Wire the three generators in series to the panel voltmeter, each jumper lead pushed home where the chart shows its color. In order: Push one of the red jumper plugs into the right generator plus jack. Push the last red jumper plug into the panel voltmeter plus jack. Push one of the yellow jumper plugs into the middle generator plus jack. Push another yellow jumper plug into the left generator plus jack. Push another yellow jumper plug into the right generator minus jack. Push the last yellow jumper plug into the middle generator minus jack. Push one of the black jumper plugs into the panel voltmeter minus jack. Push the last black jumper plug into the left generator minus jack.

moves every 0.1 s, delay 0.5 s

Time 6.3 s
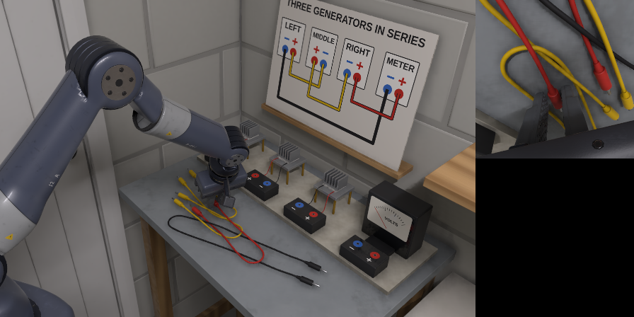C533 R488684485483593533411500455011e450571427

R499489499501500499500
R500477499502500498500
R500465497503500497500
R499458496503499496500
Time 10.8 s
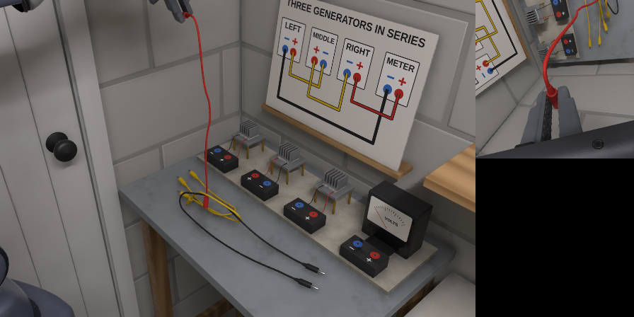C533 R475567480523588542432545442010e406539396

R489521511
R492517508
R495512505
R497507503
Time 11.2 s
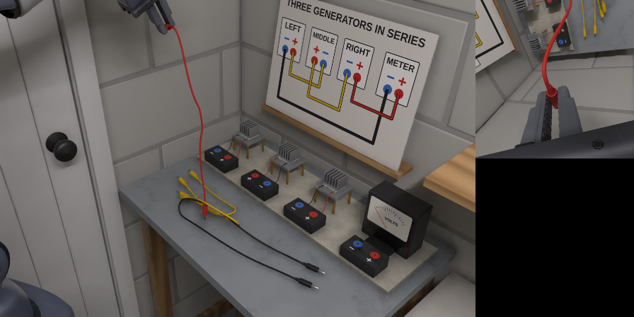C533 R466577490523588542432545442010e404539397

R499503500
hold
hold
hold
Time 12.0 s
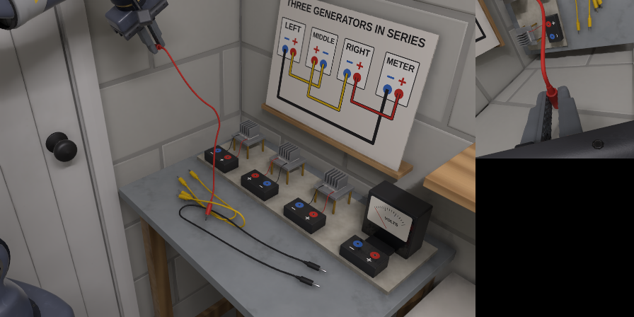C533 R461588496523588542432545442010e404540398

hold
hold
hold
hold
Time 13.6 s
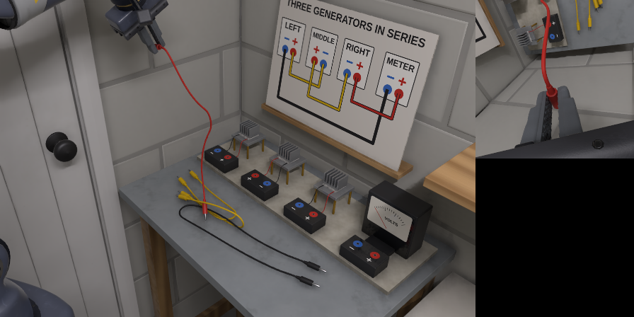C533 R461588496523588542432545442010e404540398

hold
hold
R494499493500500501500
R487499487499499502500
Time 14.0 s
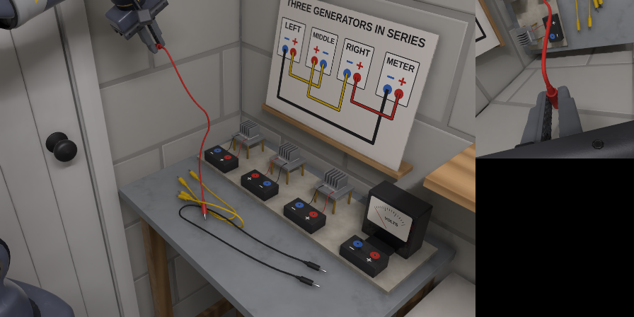C533 R461588496523588542432545442010e404540398

R480499480497499505500
R475501476495500508500
R471503472493501510500
R468506469491501511500
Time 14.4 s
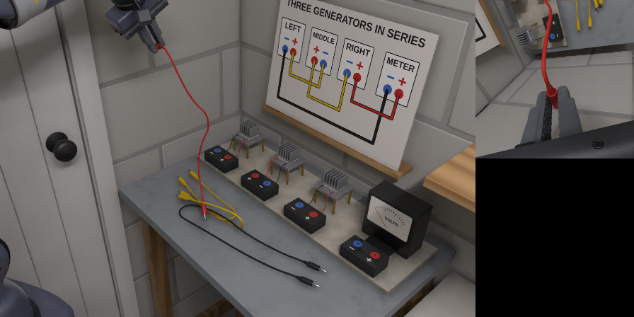C533 R460588495523588542432545442010e404539397

R467508468490501512500
R469509469489501512500
R473509473490500510500
R479507480493499507500
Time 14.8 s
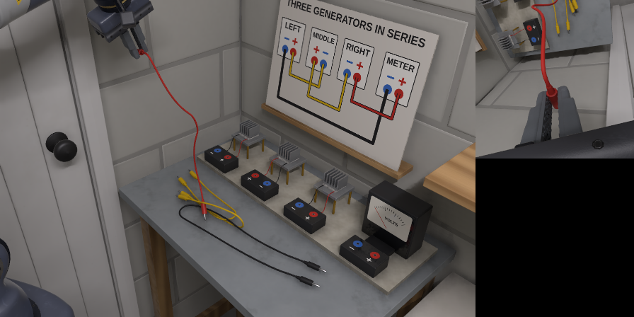C533 R449588485513592536428534440010e399538391

R485505487496499504500
R491503491498499502500
R496502495
hold
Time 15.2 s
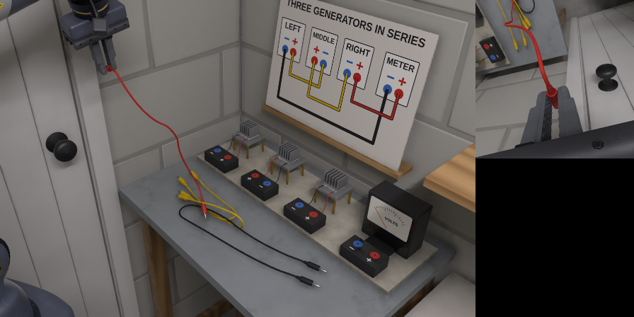C533 R436592472498598522423513437010e396538385

hold
hold
hold
R501500500
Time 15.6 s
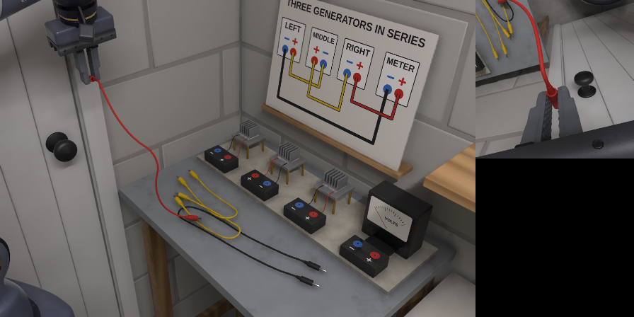C533 R431594468494598518424507436010e395538383

hold
hold
R500500500
hold
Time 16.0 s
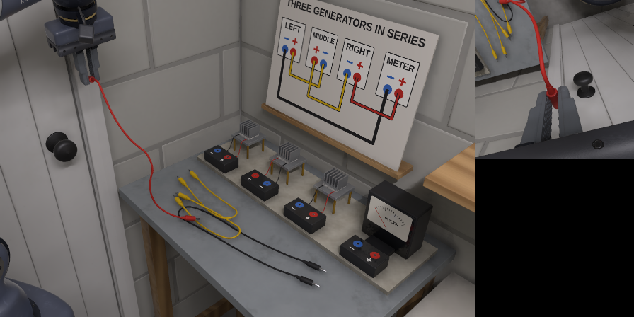C533 R431594468494598518424507436010e395538383

hold
R509496504501502499500
R519491509503503499500
R528487513503504497500
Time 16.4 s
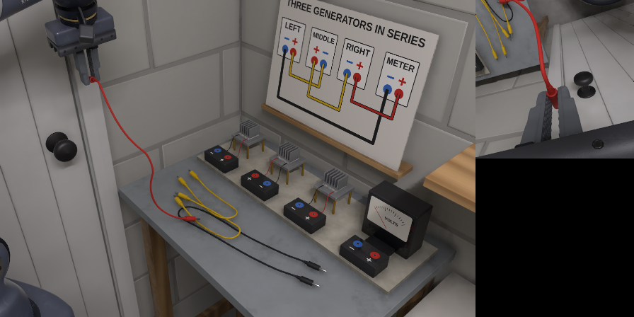C533 R431594468494598518424507436010e395538383

R534483516504505495500
R541480517504506493500
R545478513504507492500
R548475506504509491500
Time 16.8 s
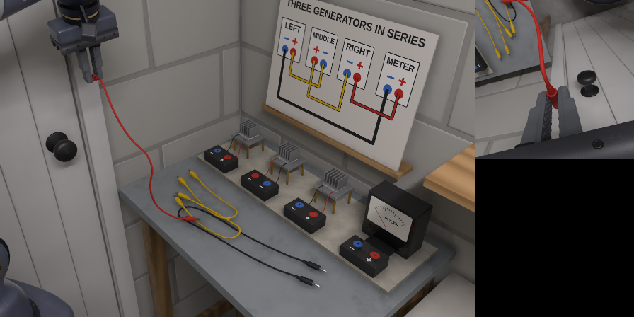C533 R435592470495598520422509438010e396538385

R547474498504509490500
R545474488504510490500
R543475479503511491500
R540479472501512492500
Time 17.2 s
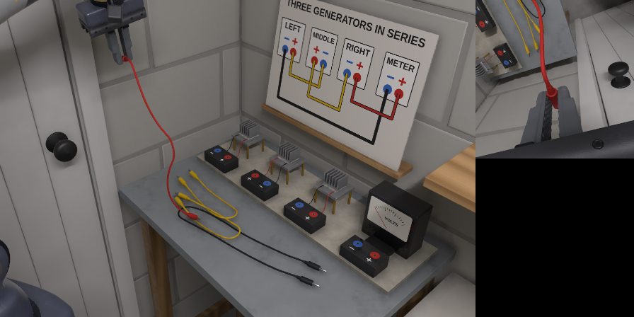C533 R452584477506597525418519446010e402539393

R540484467500512492500
R538492462498513494500
R535500459496513496500
R533507459495513498500
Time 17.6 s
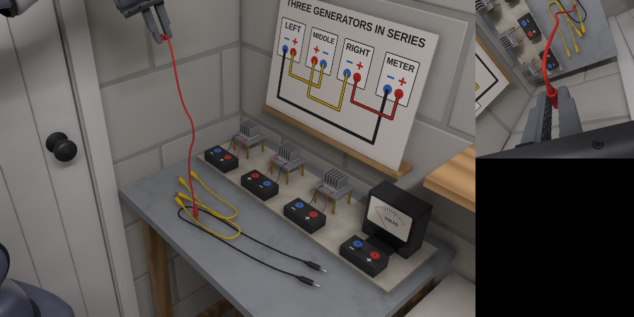C533 R472573473523593528415533460010e405539394

R532513458495513500500
R531518459495512502500
R529520460494511502500
R528522461492511499500
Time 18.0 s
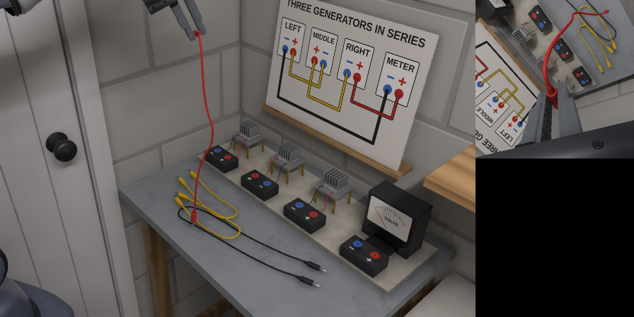C533 R489569457536591520412540475010e406539392

R528524464489509495500
R525524470486505493500
R522524474483503492500
R518524480483500492500
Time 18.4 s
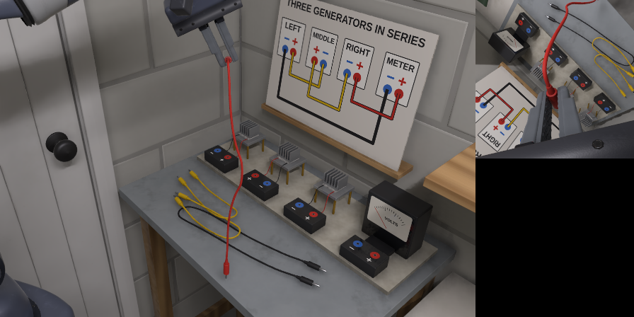C533 R503576438536593507408537489010e410540392

R517526485483498493500
R516527488483496494500
R515529491482494494500
R513529494483492495500
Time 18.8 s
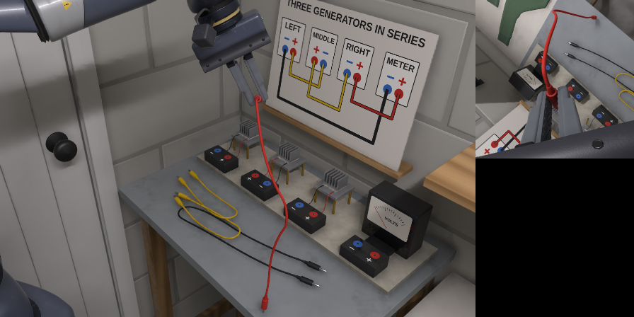C533 R514587424544588485410543490010e413540393

R512531497483491497500
R511530500484490498500
R510530502485489498500
R509530504486489498500
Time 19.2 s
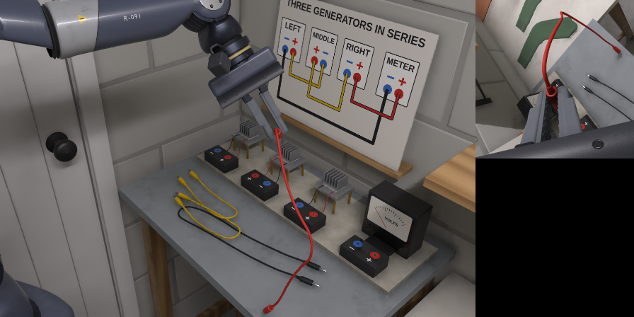C533 R521599418553577466416546473010e417541396

R508530506487488499500
R507528509487486499500
R506527511488486500500
R505526514489485500500
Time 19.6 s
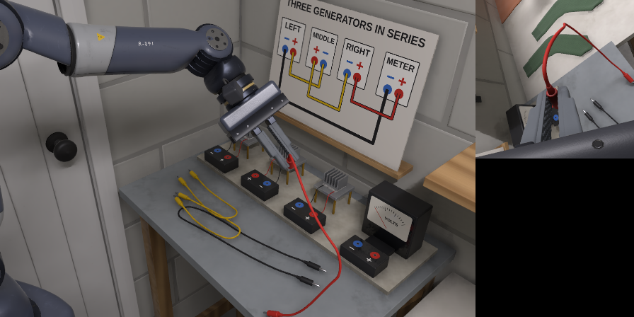C533 R526612418562566457423540450010e423544401

R505525515489485500500
R503524517490484500500
R503522519491484500500
R503521521492484500500
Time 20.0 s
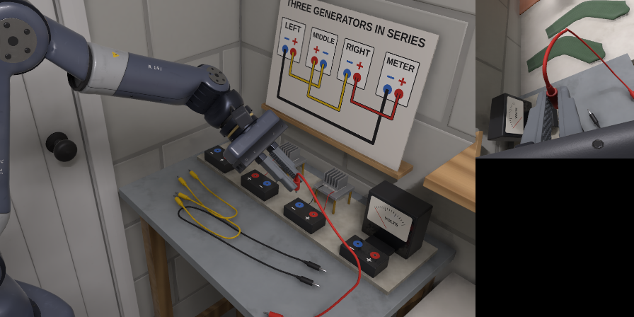C533 R529625422571557458435528429010e428547406

R503521522492483501500
R503520524493482501500
R504519525494483500500
R507521529494483500500
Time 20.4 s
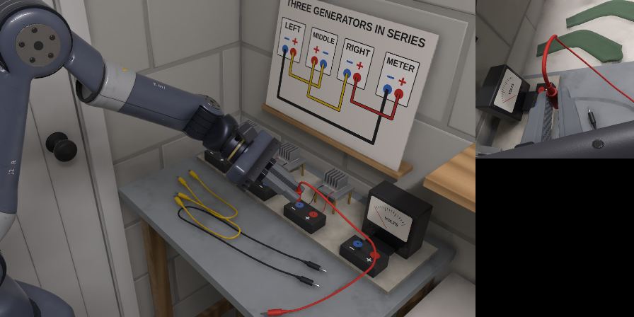C533 R531636429580551468455515412010e433550411

R511523534495483500500
R518525535497487500500
R523525533498491499500
R525522527500495499500
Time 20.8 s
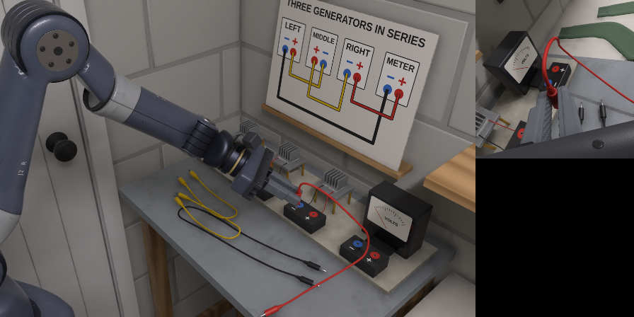C533 R533645440586549484479505402010e437554415

R521515518501499498500
R516509511501500498500
R510505507
R505502502501500499500
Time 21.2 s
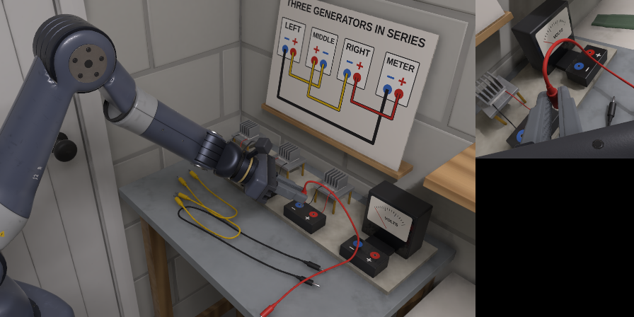C533 R541657455587548498499498400010e446564423

hold
R500499499
hold
hold
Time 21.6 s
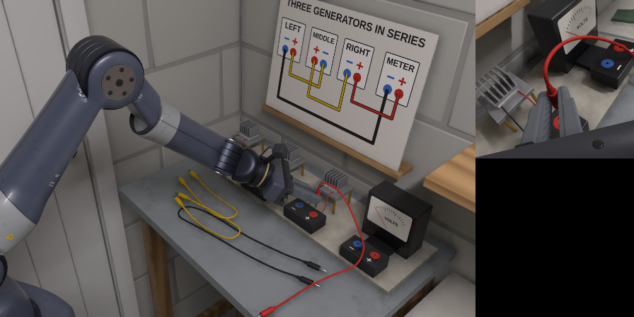C533 R548662462588547500500499400010e451571427

hold
R499498499
hold
R499498499
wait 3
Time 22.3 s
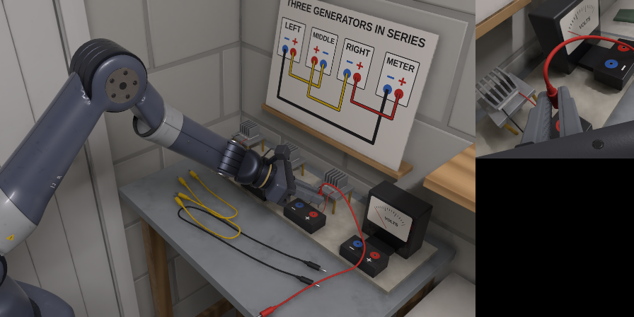C533 R549662462589546500500500400010e452572427

R499501500
R498503500
R497504500
R497504500
R497504501
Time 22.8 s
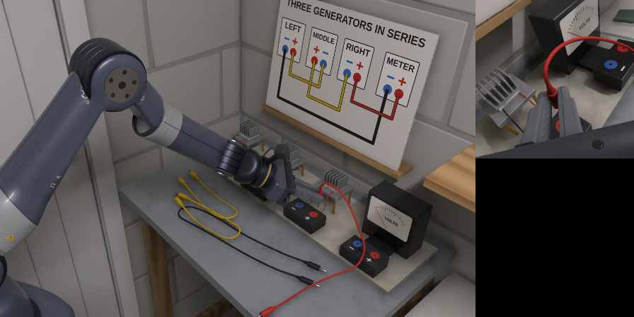C533 R549662461589546500500500400010e451572427

R497504501
R497505500
R497505500
R497505500
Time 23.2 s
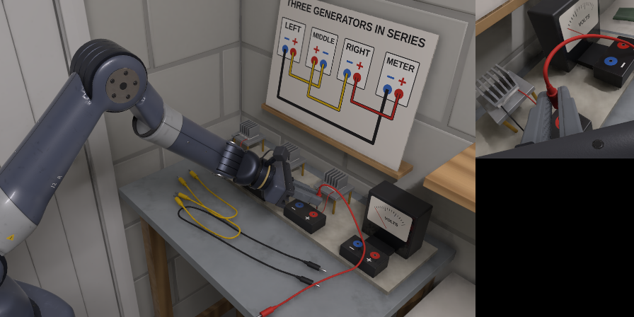C533 R548664462589546500500500400010e452572428

R498504500
R499503500
R500503500
R500504499
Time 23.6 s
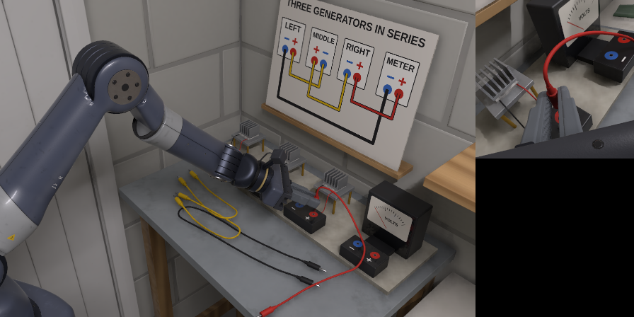C533 R547666462589546500500500400010e452574429

R499504499
R499505499
R499506499
R499506499500500501500
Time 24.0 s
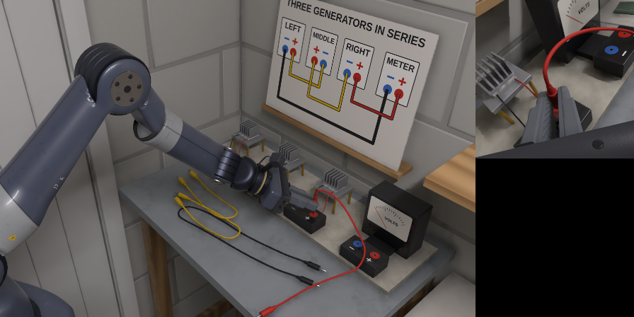C533 R547668462589546500500500400010e453575429

R499507499
R499506499
R499508499
R499509499
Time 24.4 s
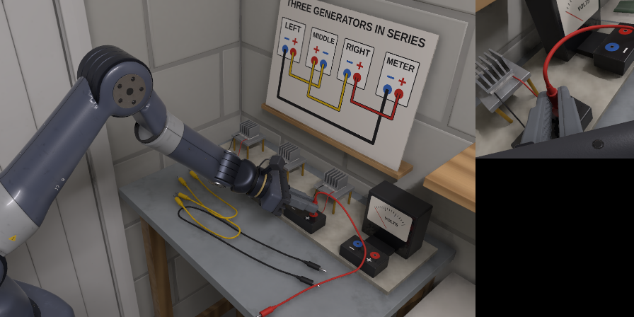C533 R547670462589546500500500400010e453576430

R499511499
R500512499
R500509499500500501500
hold
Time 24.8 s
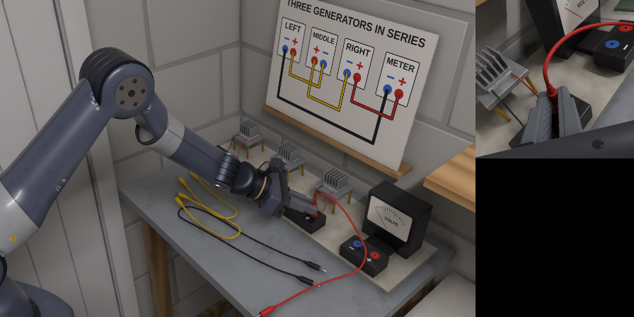C533 R547671462589545500500500400010e454577430

hold
R500504499
R499500499
R499499499
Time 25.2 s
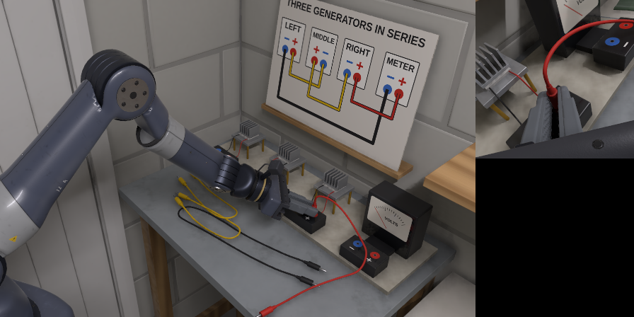C533 R547672462590544500500500400010e454578431

R499497499
hold
hold
R499498499500500500510
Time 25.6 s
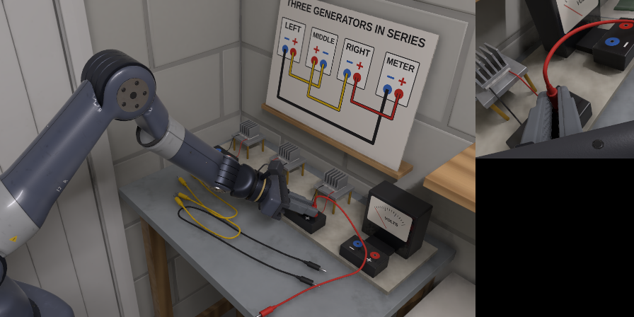C533 R547672462589545500500500400010e454578431

hold
R499500499
hold
hold
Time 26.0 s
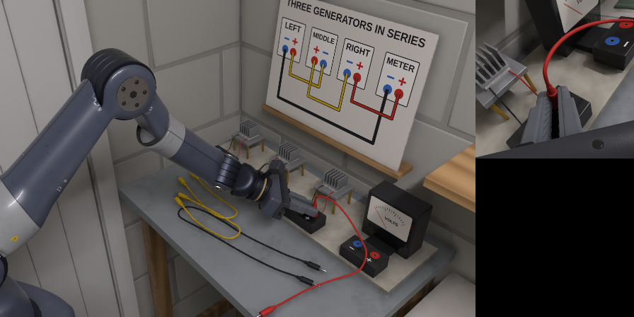C533 R547672462589546500500500400010e454577430

hold
hold
hold
R490492499500499501500
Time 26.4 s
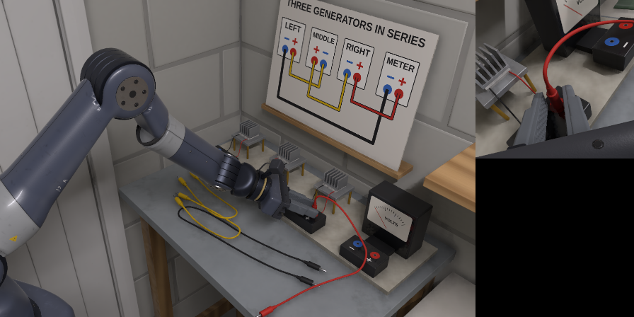C533 R547672462589546500500500400020e454577430

R480485498501499501500
R476481495509506501500
R478482492519515501500
R483485491528522500500
R488489491534527499500
R491493490535530499500
R492494490535531498504
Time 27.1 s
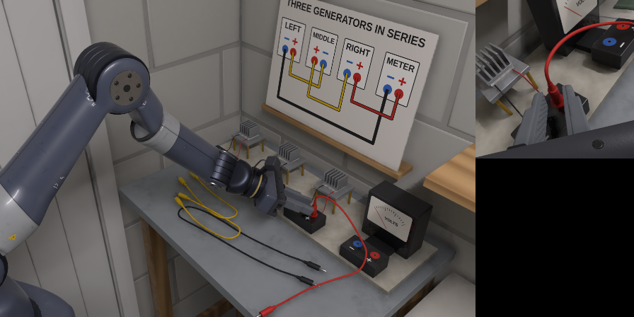C533 R541668462588547501500503400020e449571429

R492495490534530497500
R493496489533530496500
R493496487533532495500
R493496486532532495500
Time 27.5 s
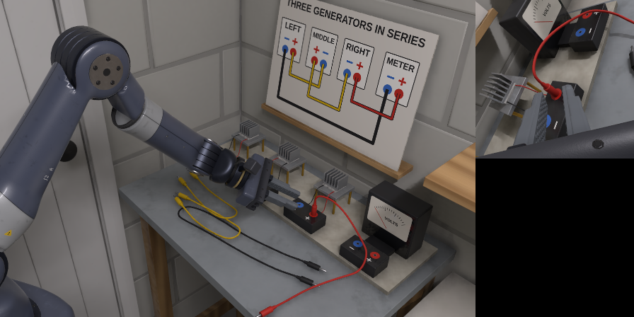C533 R534662458587548491467544417020e444566429

R493497486532532494500
R493497485530533493500
R493498484529533493500
R494499484528533493500
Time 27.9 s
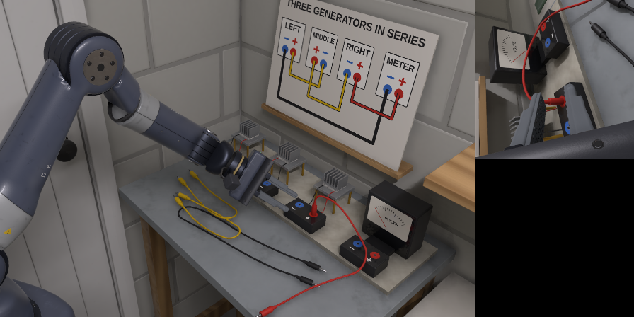C533 R531660454582552477443577471024e442565429

R494500483527535492500
R494500482526536492500
R494500482525536492500
R494501481523536491500
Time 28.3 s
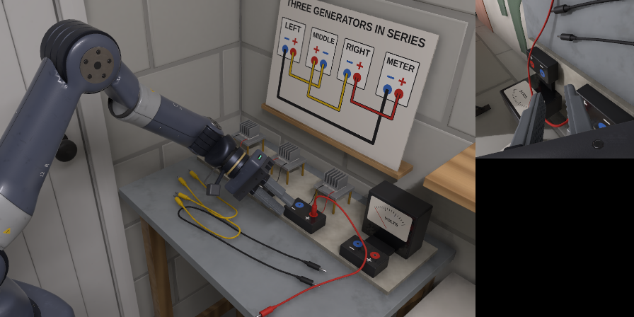C533 R528659448573558464454581537024e442564428

R494501481522538491500
R494502482521537492500
R494502481520538492500
R494503480518539492500
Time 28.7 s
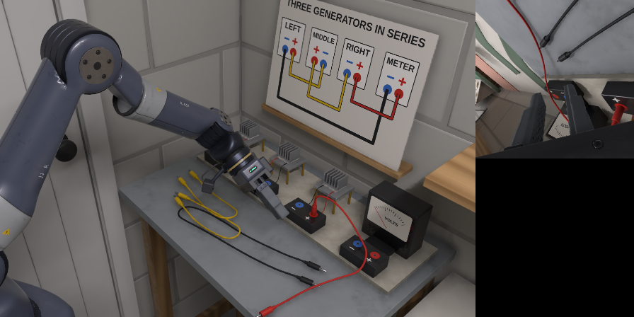C533 R526659441558567454495559581024e443564425

R495503481516539492500
R495504481515541493500
R495504481513540494500
R495505481512541494500
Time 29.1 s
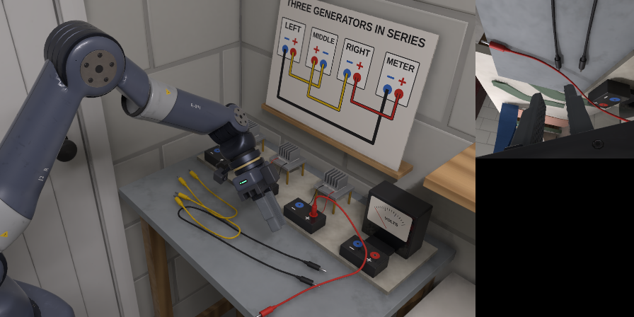C533 R523660433540577450550528582024e446563421

R495505482511541494500
R495506482510541495500
R496506481508541497500
R496507481507542498500
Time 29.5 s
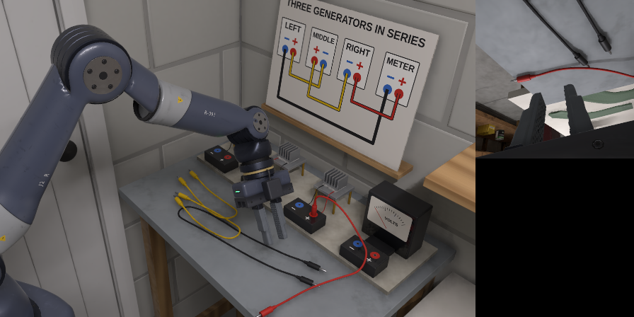C533 R521662424518585451591504541024e451564416

R495508480505541499500
R494510478504540501500
R495513478503533503500
R496516479501525504500
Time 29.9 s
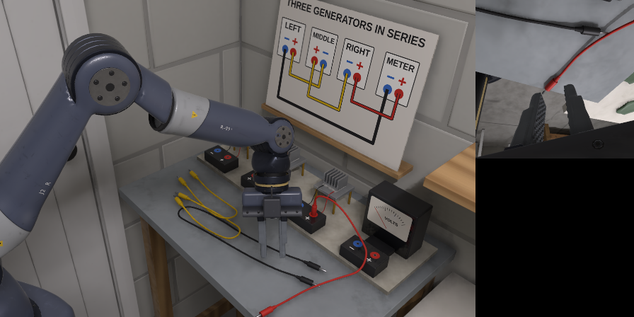C533 R519664417497592460598494479024e456566410

R496516485500514504500
R498513492
R498507497499500501500
hold
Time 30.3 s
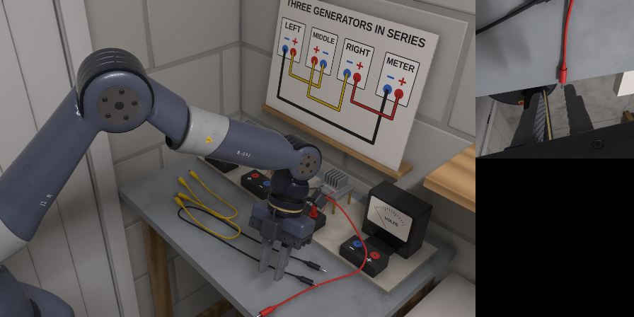C533 R517668408477594475568497427024e462569402

R499500500500500500500
hold
R500500499
R499507499500499500500
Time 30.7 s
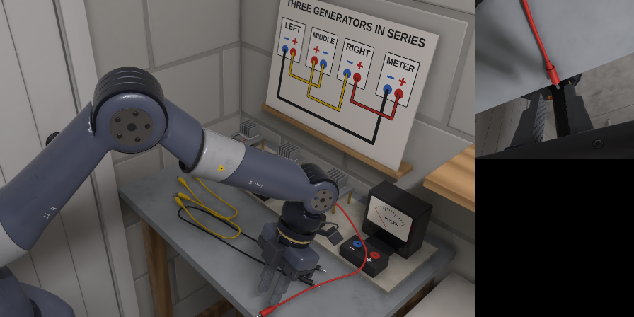C533 R516675402469593480554500416024e466573399

R498515499
R499518500
R500515500
R499512500
R499507500
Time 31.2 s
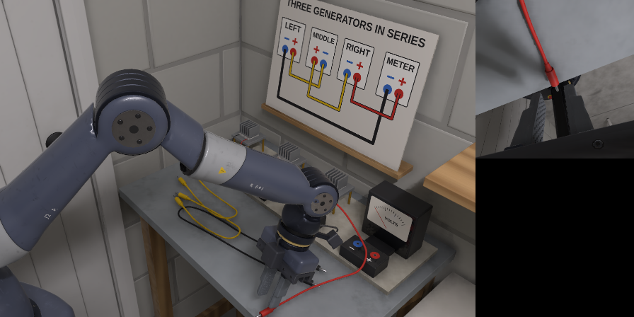C533 R516676402468593480554500416024e466574399

R499504500
hold
hold
R500501500500500500476
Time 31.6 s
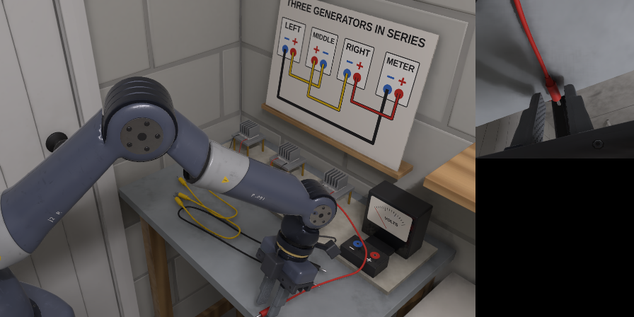C533 R516683402468593479554500416024e469577400

hold
R500500500
hold
hold
hold
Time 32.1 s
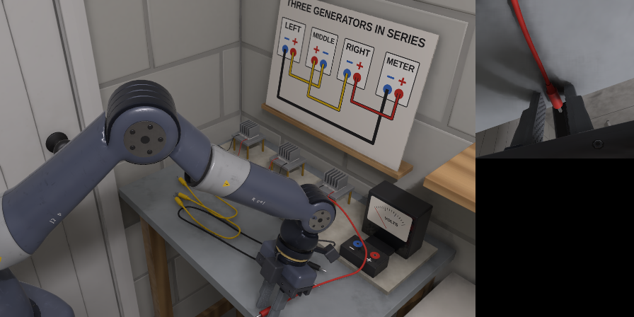C533 R516684402468593480554500416024e469578400

hold
hold
R501488500500500498500
R503475501502500496500
